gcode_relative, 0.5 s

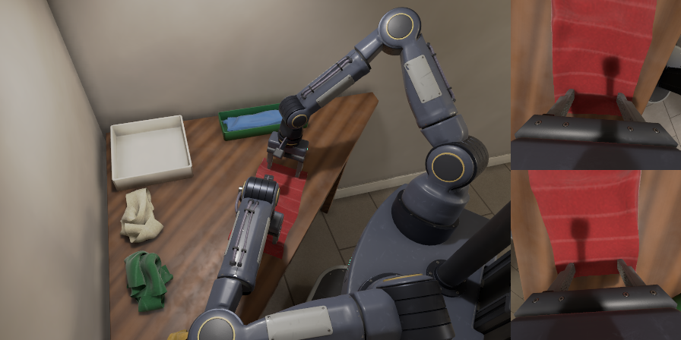R 466 -146 15, -1 7 -100, 98 18 0, 80. L 419 91 15, 2 -10 -99, -98 -18 0, 80. Base. Camera 223 521 889, 28 -55 -78, -87 -50 4

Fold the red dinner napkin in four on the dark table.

T1 G91 G1 X46.6 Y14.0 Z0.0 A-0.3 B0.0 C13.7 S79.8
T2 G91 G1 X-5.5 Y-6.0 Z0.0 A0.1 B0.0 C13.8 S80.2
